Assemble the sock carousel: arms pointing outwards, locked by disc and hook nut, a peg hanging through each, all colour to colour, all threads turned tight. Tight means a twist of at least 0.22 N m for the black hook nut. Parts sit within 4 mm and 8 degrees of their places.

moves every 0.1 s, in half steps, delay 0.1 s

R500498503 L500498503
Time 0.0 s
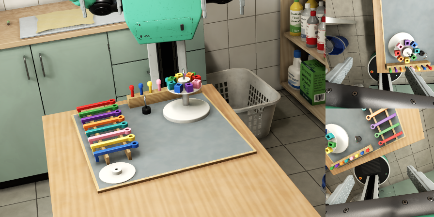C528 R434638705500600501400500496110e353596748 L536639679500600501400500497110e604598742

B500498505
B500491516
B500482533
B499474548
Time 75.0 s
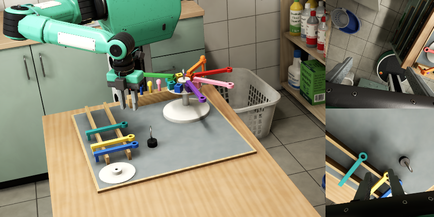C528 R452700641500600501590500456033e368629677 L592639725500600501411500455110e605607815

R451532401498586501500e517512492
R457528411498576501500
R465524428497562500500
R473516447499548498500
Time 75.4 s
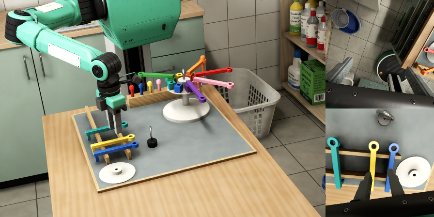C528 R442707621500600501550501414033e370632676 L591639725500600501411500455110e605607815

R482510465499532498500
R491504482498516501500
R496500495498506501500
hold
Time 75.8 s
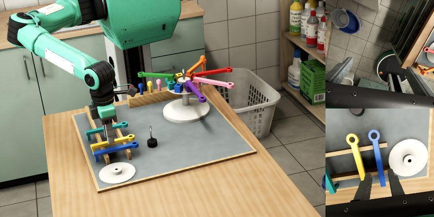C528 R439710614500600500531500405033e372634675 L591639725500600501410500455110e605607815

hold
hold
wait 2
R503498503
hold
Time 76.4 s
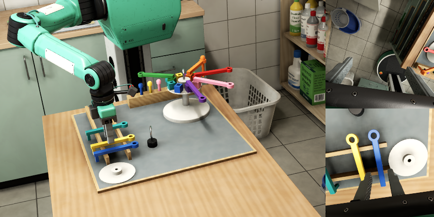C528 R439709614500600500531500405033e372634675 L591639725500600501411500455110e605607815

hold
hold
R496518501500500500496
R494540499500500500495
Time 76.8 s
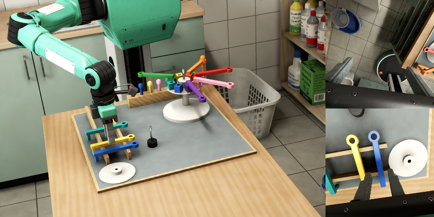C528 R440710614500600500531500405033e372634675 L591639725500600501411500455110e605607815

R494548499
R497542500
R498530501
R498518501499500498496
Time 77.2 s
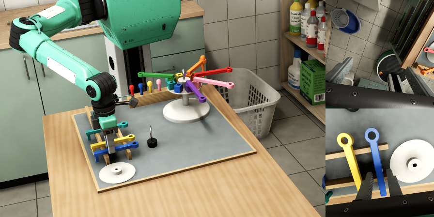C528 R439719613500600500531500405028e373638674 L591639725500600501411500455110e605607815

hold
R497500503500500500476
R500498503
hold
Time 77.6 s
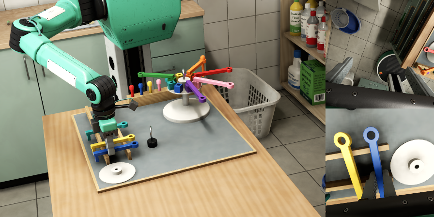C528 R439721613500600500531500405013e373640674 L591639725500600501411500455110e605607815

hold
R500494503
R500470503
R500440503500498500500
R508420509500482500500e501466504
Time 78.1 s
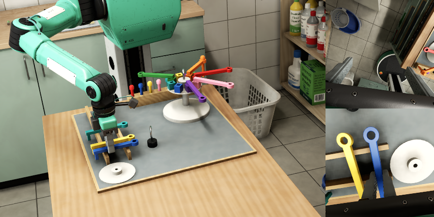C528 R439717613500600500531500405013e373639674 L591639725500600501411500455110e605607815

R516418520500462500500e505462503
R528438531500438500500
R537464540500418500500
R544480545498404501500
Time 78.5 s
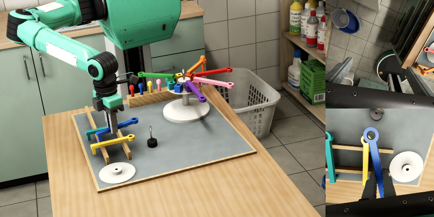C528 R443703618500600500561500421013e372632676 L591639725500600501411500455110e605607815

R546480548498394501500
R549478551500390500500
R547478552501390502500e523492494
R549478551501392502500e526490494
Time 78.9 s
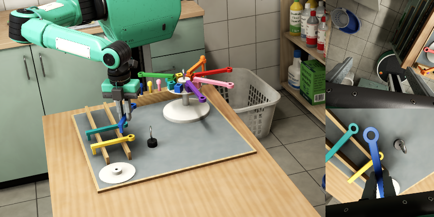C528 R453699628500600500599500486013e373631675 L591639725500600501410500455110e605607815

R549478551500390500500e526492494
R547480549500390500500
R549478551500390500500
R549478551500390500500
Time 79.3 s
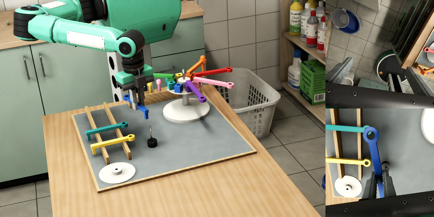C528 R463695638500600500579500562013e378629674 L592639725500600501411500455110e605607815

R549478551500390500500
R546480550500390500500e533496494
R546480550500390500500e536494494
R549478551500390500500e539496494
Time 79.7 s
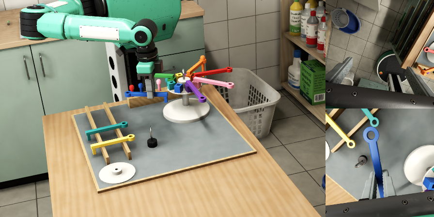C528 R474691648500600500510500600013e384629673 L592639725500600501410500455110e605607815

R549480551500392500500e542498495
R546480550500394500500
R542480546500398500500
R534486539500414500500
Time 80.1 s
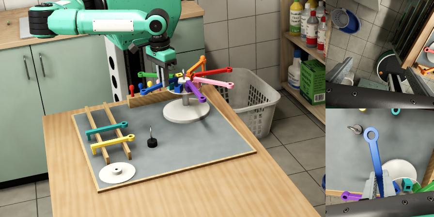C528 R484687659500600500436500577013e391627672 L592639725500600501411500455110e605607815

R527496530500434500500
R515510519500460500500
R506520508500480500500
R500516503
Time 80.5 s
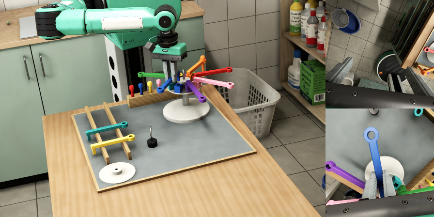C528 R489687664500600500410500545013e396629672 L592639725500600501410500455110e605607815

hold
hold
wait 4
R496498501
hold
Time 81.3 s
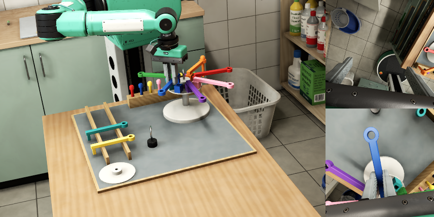C528 R489689664500600500410500543013e397630671 L592639725500600501411500455110e605607815

hold
hold
R498500501498500501500
R497502500494500502500
R497504500493500503500
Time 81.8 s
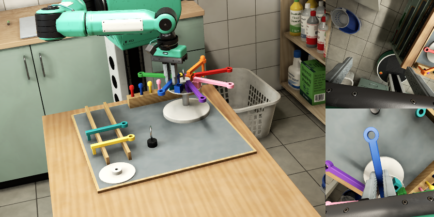C528 R489689664500600500410500543013e397630671 L592639725500600501411500455110e605607815

hold
R497504503
R497508503
R497512500
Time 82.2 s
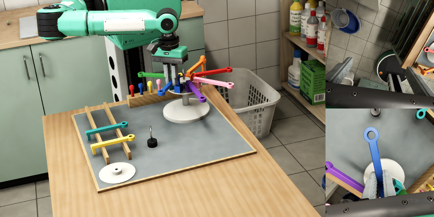C528 R489690664498600497410500543013e397629671 L592639725500600501410500455110e605607815

R497512500
R498510501
R497510503e504502499
R497510503e504502499
